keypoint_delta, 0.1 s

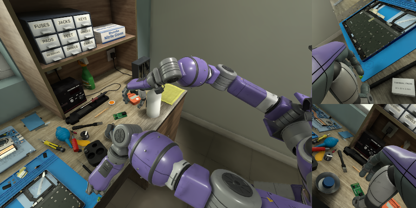R -74 408 480, -18 98 2, -92 -17 35, 41, tips 15 19 125, 24 75 125, 6 75 125, -10 40 66. L -153 552 209, -8 99 6, 59 0 81, 10, tips 17 -29 107, 18 -65 108, 6 -44 74, -10 -40 66. Camera 1337, 4 65 76, 100 -6 0

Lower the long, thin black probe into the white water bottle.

R543477523512500497504503501t500500500i500500500r500500500 L500500500503500504497500497t500500500i500500501m500500500r500500500
